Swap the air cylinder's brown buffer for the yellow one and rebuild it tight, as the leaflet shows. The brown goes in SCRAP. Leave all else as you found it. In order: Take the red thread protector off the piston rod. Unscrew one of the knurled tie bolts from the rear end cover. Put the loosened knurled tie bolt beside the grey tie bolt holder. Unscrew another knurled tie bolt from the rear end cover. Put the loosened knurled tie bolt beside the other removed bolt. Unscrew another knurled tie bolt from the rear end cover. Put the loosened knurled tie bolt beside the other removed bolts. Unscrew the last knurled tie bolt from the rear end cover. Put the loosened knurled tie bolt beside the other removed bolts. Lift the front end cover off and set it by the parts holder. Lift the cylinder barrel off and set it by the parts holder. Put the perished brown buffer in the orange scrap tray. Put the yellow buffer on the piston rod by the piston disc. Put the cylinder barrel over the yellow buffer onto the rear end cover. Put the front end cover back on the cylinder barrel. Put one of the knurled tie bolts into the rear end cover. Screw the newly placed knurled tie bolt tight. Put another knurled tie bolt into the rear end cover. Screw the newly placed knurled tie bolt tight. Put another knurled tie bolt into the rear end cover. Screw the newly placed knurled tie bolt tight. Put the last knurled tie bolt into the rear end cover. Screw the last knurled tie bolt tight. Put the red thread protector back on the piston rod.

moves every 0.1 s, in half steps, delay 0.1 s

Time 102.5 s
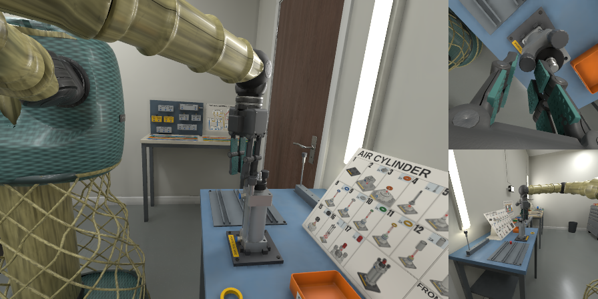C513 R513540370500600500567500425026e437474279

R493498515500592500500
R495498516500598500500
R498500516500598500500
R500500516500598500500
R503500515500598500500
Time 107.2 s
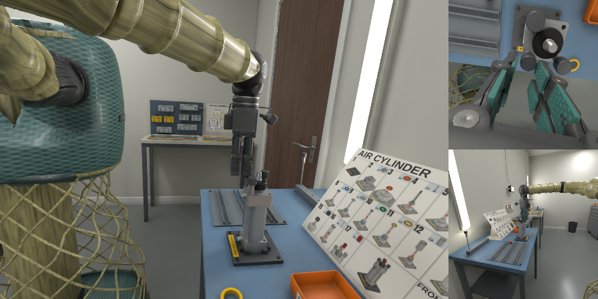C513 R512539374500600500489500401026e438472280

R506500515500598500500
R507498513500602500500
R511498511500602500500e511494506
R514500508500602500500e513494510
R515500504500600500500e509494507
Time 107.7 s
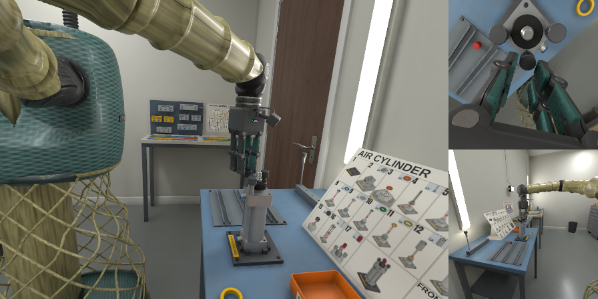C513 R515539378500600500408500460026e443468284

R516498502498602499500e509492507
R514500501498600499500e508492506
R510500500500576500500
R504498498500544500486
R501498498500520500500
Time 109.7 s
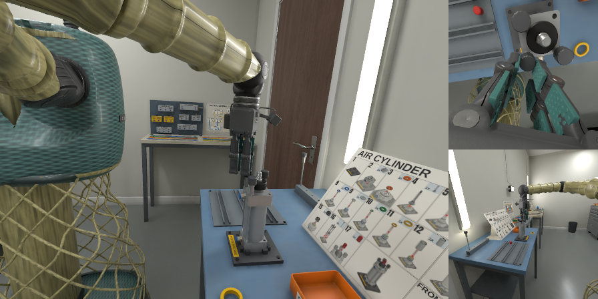C513 R512539374500600500477500403019e439471281

R504498488500402500500
R506498489500404500500
R506498492500426500500
R502498497500454500510
R500498500500478500506
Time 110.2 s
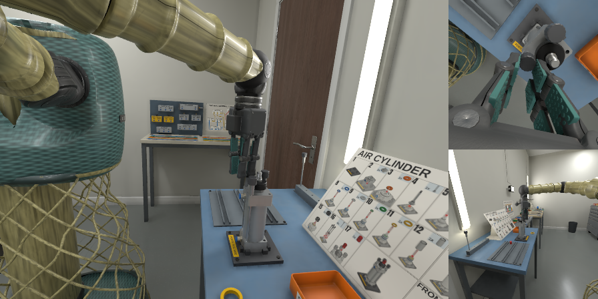C513 R513539371500600500559500419019e437472279

R500500500500492500500
hold
hold
hold
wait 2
R495498509500542500500
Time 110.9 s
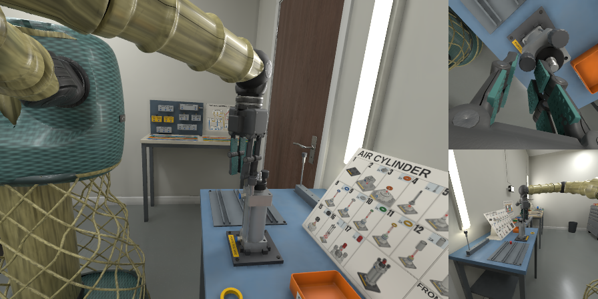C513 R513539370500600500567500426026e437472279

R492498514500584500500e503504500
R492498517498596499500
R495500516498596499500
R499500517500598500500
R503500515500598500500
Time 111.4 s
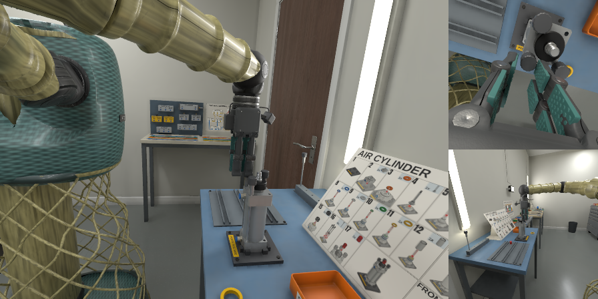C513 R512539374500600500497500400026e439471281

R504498514500598500500
R507498513501600498500
R510500513500600500500e512496507
R511500511500600500500e512498507
R514500508498602499500e513492510
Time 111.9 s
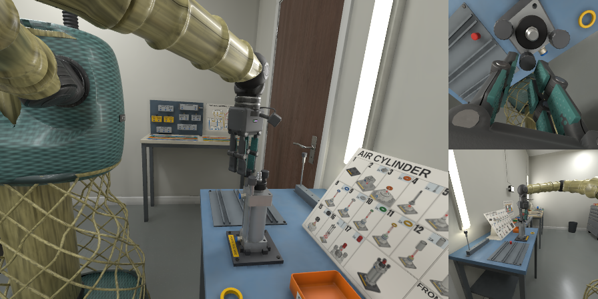C513 R514539377500600500417500444026e442469283

R513498506498604499500e511492509
R513498503500604500500
R516500500500598500500
R511500499500572500500
R506498499500542500486
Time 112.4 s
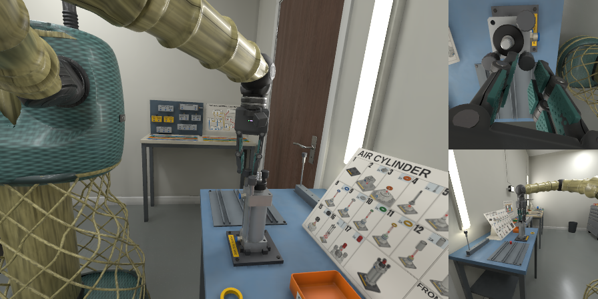C513 R518539378500600500404500527026e444467285

R500498500500518500500
hold
hold
R498498503500494500500
R493498502500460500500
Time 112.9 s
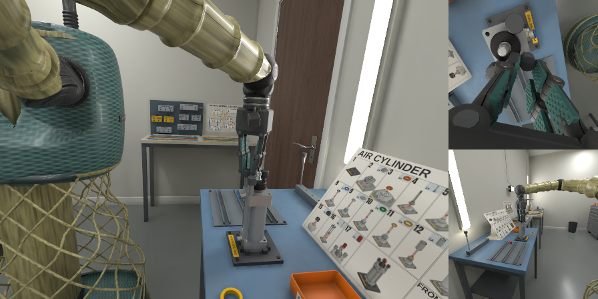C513 R519539378500600500411500545019e444466285

R486498504500422500500
R483498502500402500500
R483498499500398500500e489514489
R485498496500398500500e489516489
R487498494500400500500e489510491
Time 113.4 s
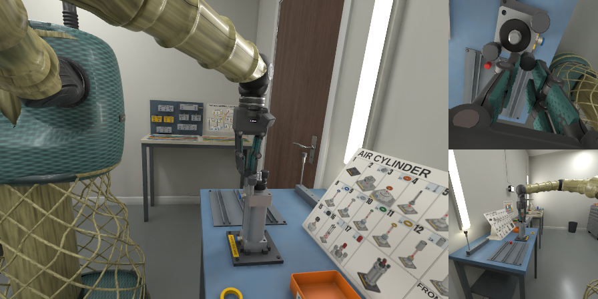C513 R516539378500600500402500478019e443468284

R486498492500398500500e484510488
R490498490500398500500
R491498488500402500500
R496498486502402501500
R498498486502402501500
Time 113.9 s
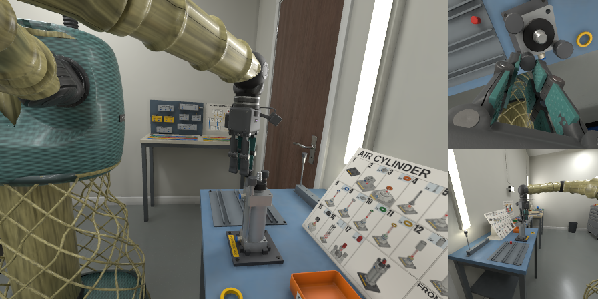C513 R512539375500600500462500408019e439470281

R501498486500402500500
R503498487500402500500e492512494
R506498489500404500500e493516492
R506498492500426500500e497506498
R502498497500456500510
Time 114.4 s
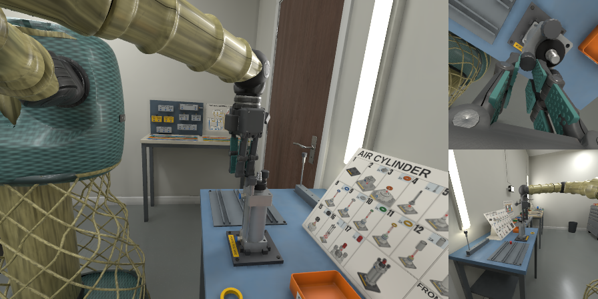C513 R513539371500600500551500414019e437473279

R500500500500480500506
hold
hold
R499498502500504500500
R497498508500534500500
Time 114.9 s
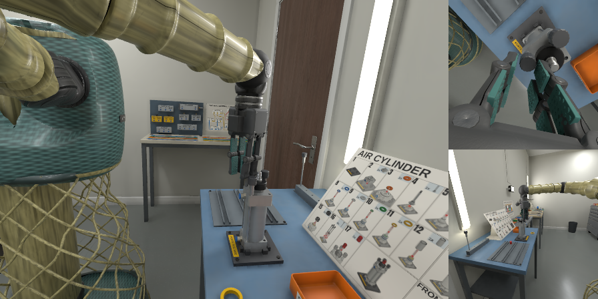C513 R513539370500600500567500426026e437473279

R493498512500572500500
R493500515500594500500
R495500516498596499500
R499500517498598499500e511496506
R502498517500598500500
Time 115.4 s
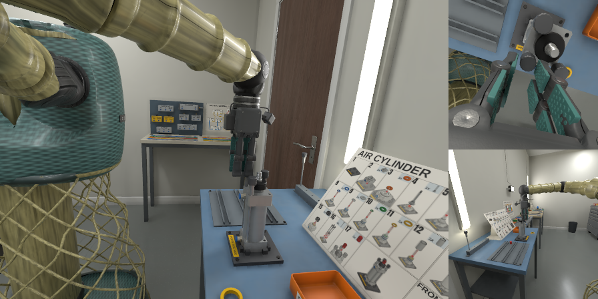C513 R512539374500600500501500400026e439471281

R503500515500598500500
R507498513501600498500
R510498513500602500500
R511500511500600500500e512496507
R513500510498600499500
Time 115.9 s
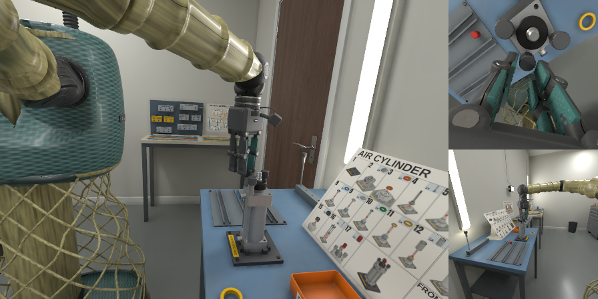C513 R514539377500600500425500434026e441469283

R513500506500604500500
R513498503500604500500
R514498501500602500500
R513498500498578499500
R506500499500548500486e502502501
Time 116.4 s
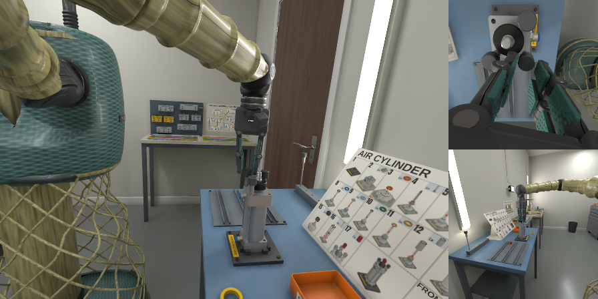C513 R518539378500600500405500532026e444466285

R500500500500520500500
R500500500500506500500
hold
hold
hold
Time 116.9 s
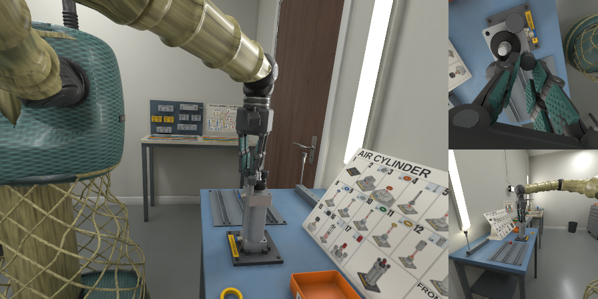C513 R519539378500600500411500545019e444466285

R492498501500456500500
R485498503500414500500
R483500502500400500500
R483500499500398500500e492514491
R485498496500398500500
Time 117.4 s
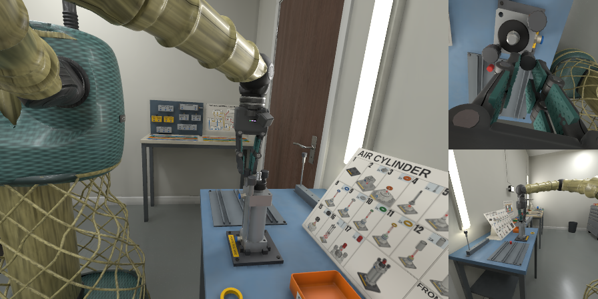C513 R516539378500600500401500486019e443467284

R486498492500398500500
R487500490501400498500
R490500490500400500500
R491498488500400500500
R496498486500402500500e486516489
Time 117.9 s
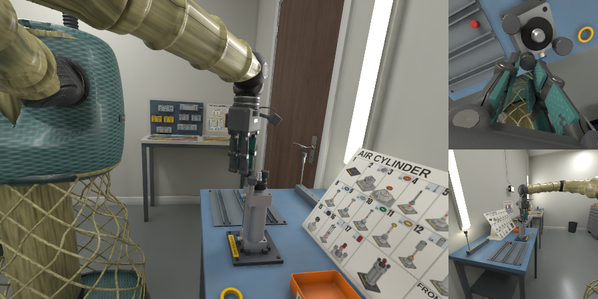C513 R512539375500600500463500407019e439470281

R498498486500402500500
R501498486500404500500
R504498488500402500500
R506498489500406500500
R505498494500430500500
